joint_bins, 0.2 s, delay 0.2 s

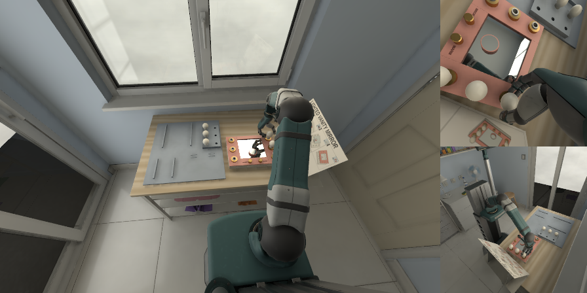R joints 16 53 70 56 -86, 621 -195 843, -20 -57 -80, 28 75 -60, 43, tips 15 17 125, 24 75 126, 6 76 125. Torso joints 583. Base. Head -5 52. Camera 15 166 1528, 61 -6 -79, -9 -100 0

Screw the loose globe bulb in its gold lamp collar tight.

129 118 146 119 43 107 128 130 128 128 125 128 128 126 128 128 128 128 128 128 128
